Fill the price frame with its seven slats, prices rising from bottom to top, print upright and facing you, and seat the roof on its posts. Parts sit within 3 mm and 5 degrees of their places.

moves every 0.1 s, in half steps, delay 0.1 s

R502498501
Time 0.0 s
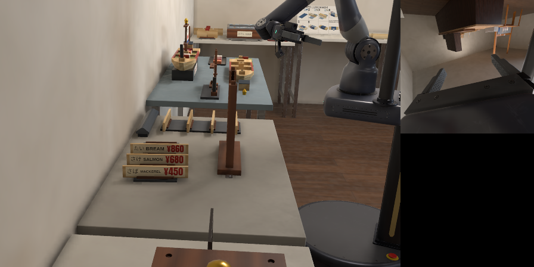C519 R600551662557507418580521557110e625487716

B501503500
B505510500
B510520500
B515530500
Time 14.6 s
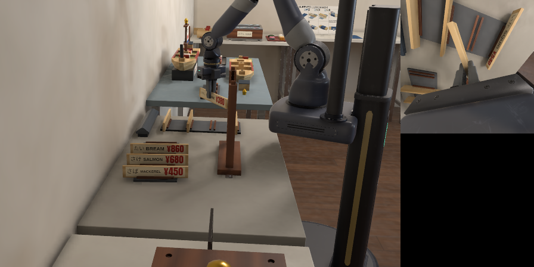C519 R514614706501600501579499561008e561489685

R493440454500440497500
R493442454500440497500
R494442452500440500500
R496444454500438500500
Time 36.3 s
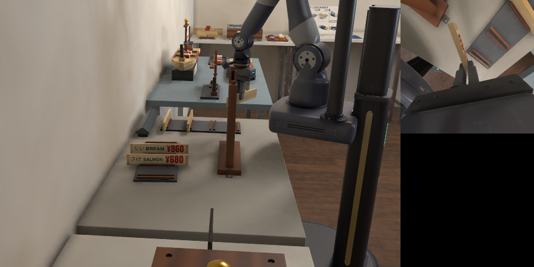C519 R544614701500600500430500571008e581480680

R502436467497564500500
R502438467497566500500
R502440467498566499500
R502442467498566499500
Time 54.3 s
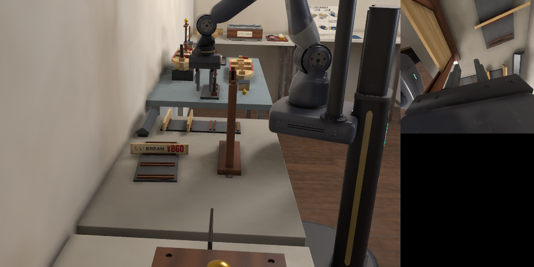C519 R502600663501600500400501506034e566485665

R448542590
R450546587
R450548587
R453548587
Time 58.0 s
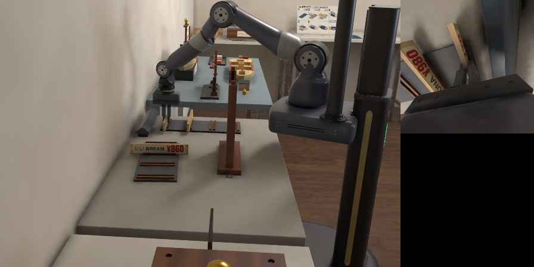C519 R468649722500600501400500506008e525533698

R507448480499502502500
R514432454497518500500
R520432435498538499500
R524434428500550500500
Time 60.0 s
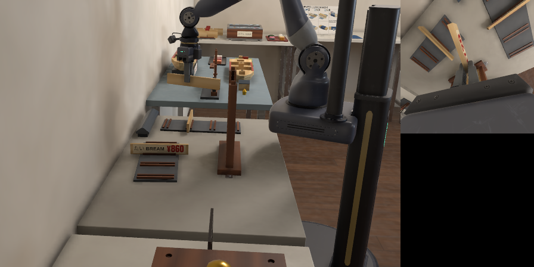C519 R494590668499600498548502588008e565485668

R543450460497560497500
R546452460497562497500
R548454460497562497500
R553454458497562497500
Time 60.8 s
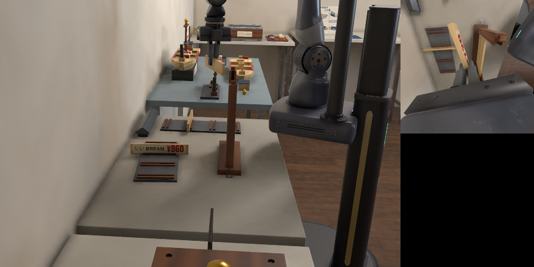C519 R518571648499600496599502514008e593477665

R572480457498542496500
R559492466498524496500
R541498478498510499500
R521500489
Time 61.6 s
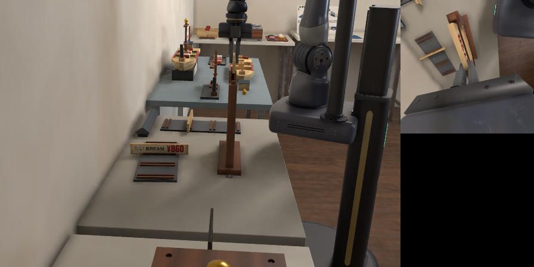C519 R531569640499600496600500493008e604476668

hold
R500500503
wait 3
R500512503
R500524503
R500528503
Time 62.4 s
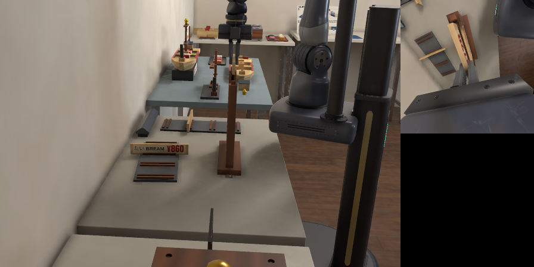C519 R531572641500600496600500493008e603477667

R500522503
R500516503
R502512501
R502510504
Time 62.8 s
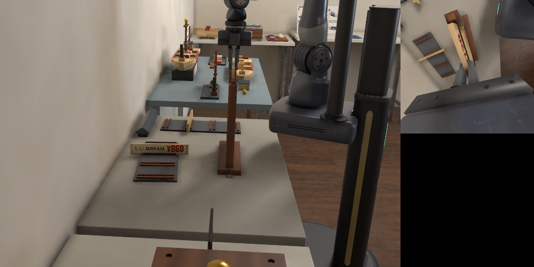C519 R531576641500600496600500493008e601477666

R502510504
R500516503
R500528500503500500500
R500554500506500500500
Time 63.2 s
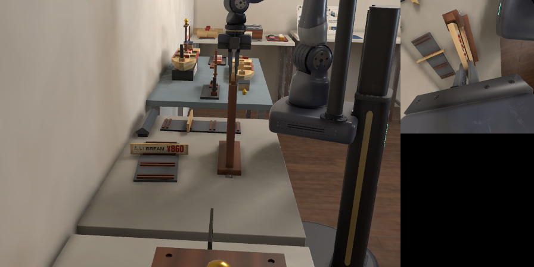C519 R531580641500600496600500493008e599477666

R500578500508500499500
R500586500
R502584501
R502570501
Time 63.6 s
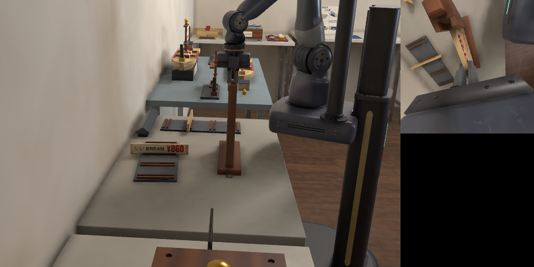C519 R531598641500600500600500493008e585479661

R502552501
R502534501
R502520501
R502508501
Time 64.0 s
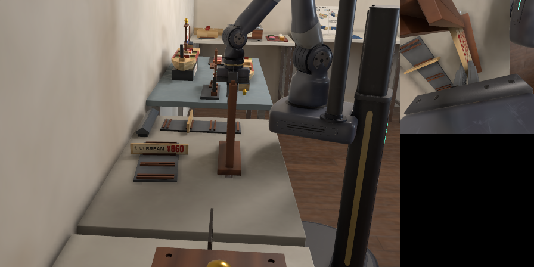C519 R531607641500600500600500493008e578481658

hold
hold
R502502501497500500512
hold
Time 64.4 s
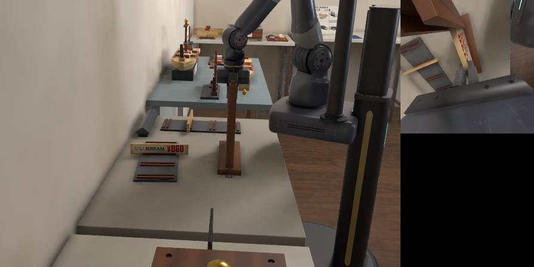C519 R531607641500600501600500493011e578481658

hold
R500498500
R500492500500500500514
R502468501
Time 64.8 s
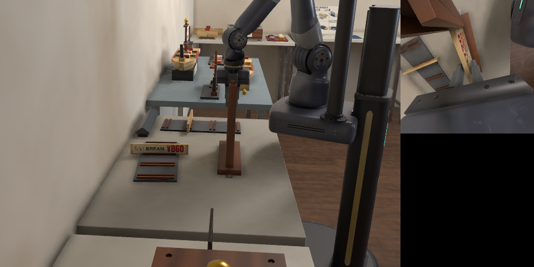C519 R531607641500600500600500493029e578481658

R496444502500498500500
R475432502500490500500
R448436502500480500500
R419458501500464500500
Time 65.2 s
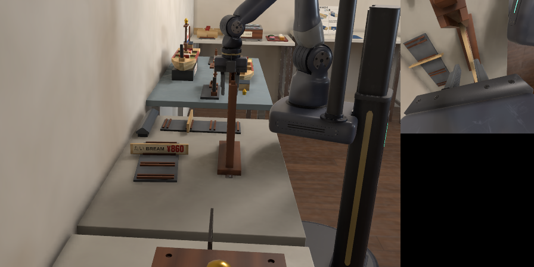C519 R525594641500600500600500501034e584479661

R402482499500450500500
R399504499500442500500
R406518500500438500500
R416530501500436503500
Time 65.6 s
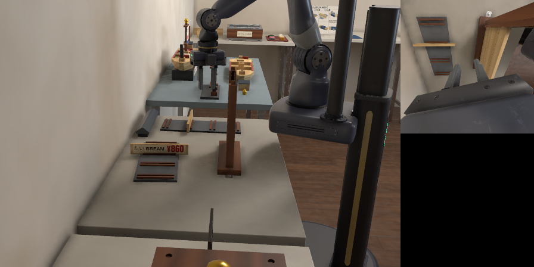C519 R501594640501600500588499547034e568484658

R425540501500438503500
R431550500502436501500
R433558500500436500500
R436562500499436502500
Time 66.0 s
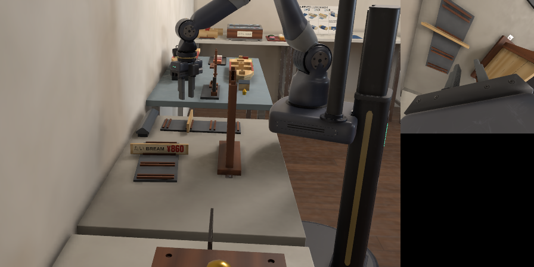C519 R487604640501600501561499579034e552494655

R438564501499438502500
R436568500500438503500
R433572500500440503500
R435572501500446500500
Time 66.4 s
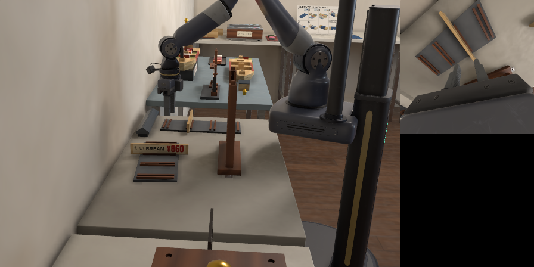C519 R472619640500600500518500598034e536508653

R442564502500458500500
R457550500500476503500
R474536499
R490518499
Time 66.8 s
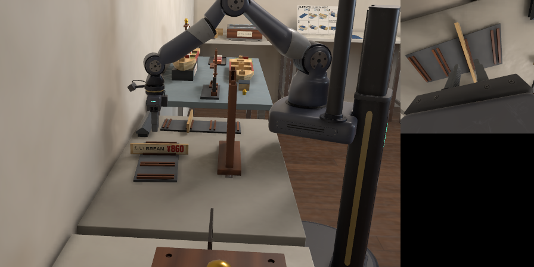C519 R462631640500600501497499600034e527521652

hold
R502498501
hold
R502502501
R503524500
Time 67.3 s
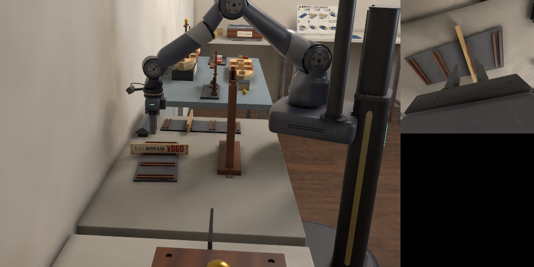C519 R462632640500600501498499600034e527521652

R503550500
R503566500
R502568501500500500466
R502550501
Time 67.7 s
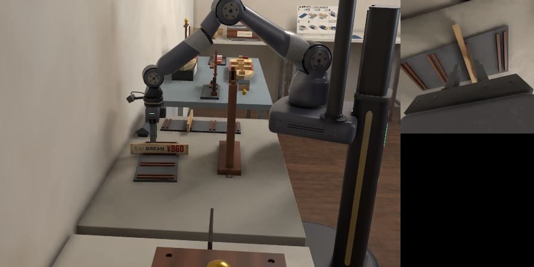C519 R462644640500600501498499600033e522530651

R502526501
R503508500
hold
hold
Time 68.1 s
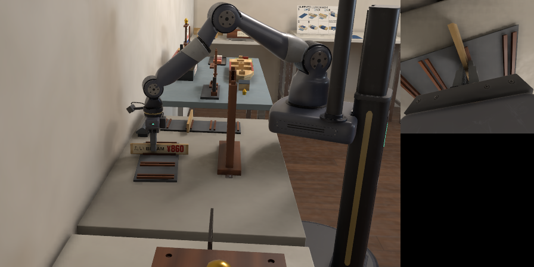C519 R462649640500600501498499600008e521532651

R507472501
R517442502500498500500
R536418502500488500500
R551412502500476500500
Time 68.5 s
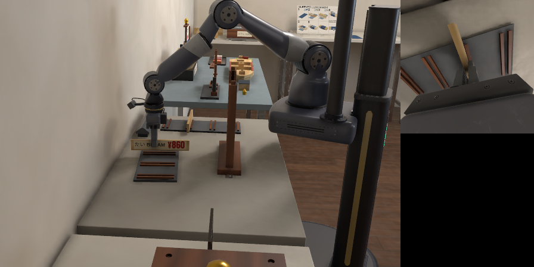C519 R464641640500600501496499600008e526523652

R555414501500468500500
R554422502501464498500
R548428503501464498500
R546432503501464498500
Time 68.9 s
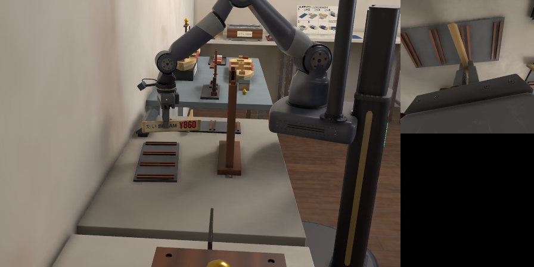C519 R476624640500600501472499596008e538506653

R544436501501464498500
R544438501501464498500
R543438500501462498500
R543440500501462498500
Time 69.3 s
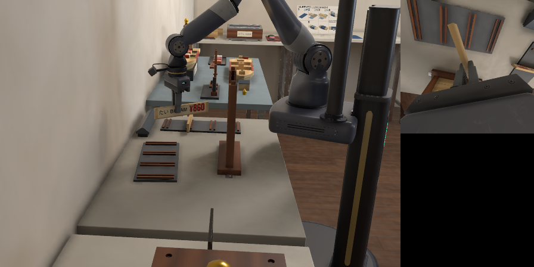C519 R486608640500600502443498582008e549496654

R543442500501464498500
R541444499501466498500
R542444497501464498500
R545444497501464498500
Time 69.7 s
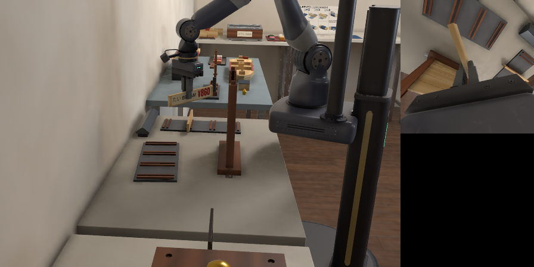C519 R495596640500600503423498563008e561488656

R545444497501464498500
R546444496500464497500
R551444494500464497500
R556442491501464498500
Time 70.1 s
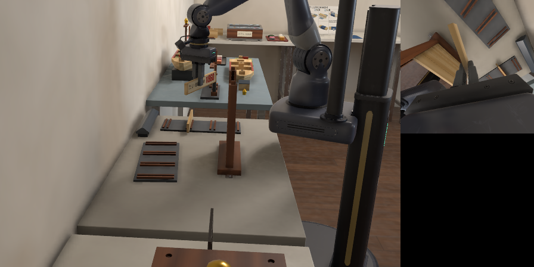C519 R504585639501600504410499543008e574482658

R564442487501464498500
R570446484501464498500
R574454480501468498500
R576462477500472497500
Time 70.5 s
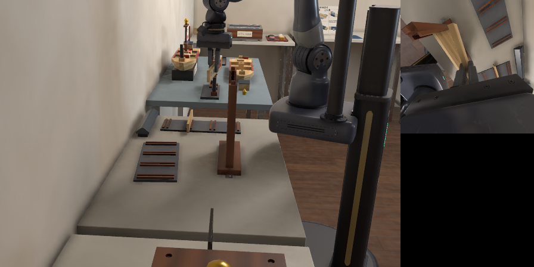C519 R518573635500600505401499517008e590478661

R564476479498484499500
R546488484
R524496491500500500500
hold
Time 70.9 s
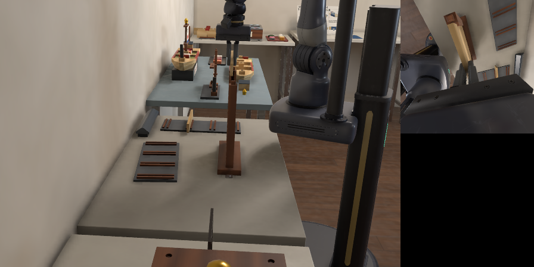C519 R530569631500600505400500507008e598477664

hold
hold
R499512502
R499524502
